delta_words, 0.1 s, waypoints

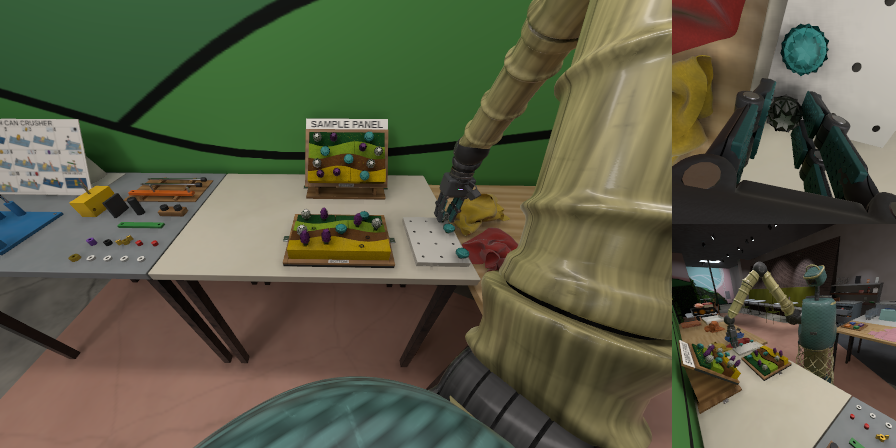R 377 483 609, 0 100 0, -100 0 2, 28. Base. Head -28 41. Camera 535, 0 66 76, 100 0 0

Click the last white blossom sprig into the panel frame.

R left 28 up 57 near 11 tipaway 0 close 10 B500500500 E505499
